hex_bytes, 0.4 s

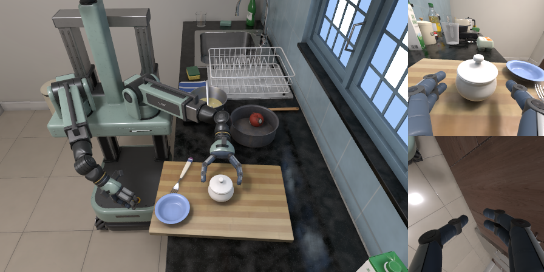R -305 977 627, 57 80 -19, 75 -60 -27, 27, tips 0 -23 145, 12 21 147, -12 21 147. L 56 778 602, -6 30 -95, -100 -1 6, 108, tips 0 63 145, 12 -62 147, -12 -62 146. Camera 1689, 0 69 73, 100 1 0

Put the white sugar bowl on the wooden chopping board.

800800800800800800C9380080080080080080080080080096A7FE657800800800249800800800800800800800800800
